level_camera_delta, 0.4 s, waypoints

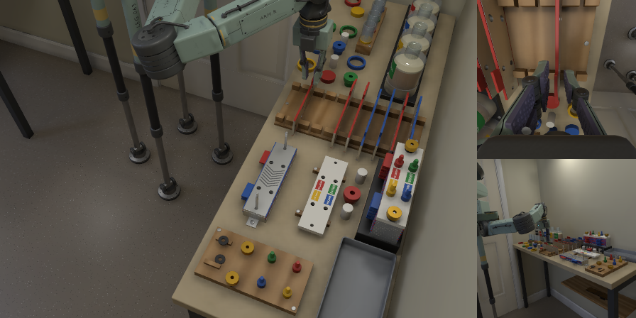R 181 782 898, 9 100 -4, -91 10 39, 20. Base. Camera 889, -1 78 62, 100 1 0

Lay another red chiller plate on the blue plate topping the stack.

R514525521505500510500 B500500500
